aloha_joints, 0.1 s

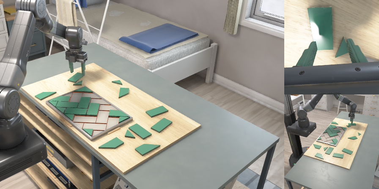R joints -35 57 64 0 60 8, 605 300 68, 0 -1 -100, 45 -89 1, 61. Torso joints 457. Base. Camera -312 -1179 970, 59 62 -52, 73 -68 3
[-0.610, 0.987, 1.108, -0.007, 1.050, 0.144, 0.56, 0.457, 0.000, 0.000, 0.000]

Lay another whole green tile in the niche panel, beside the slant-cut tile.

[-0.629, 1.046, 1.003, 0.003, 1.094, 0.194, 0.56, 0.457, 0.000, 0.000, 0.000]
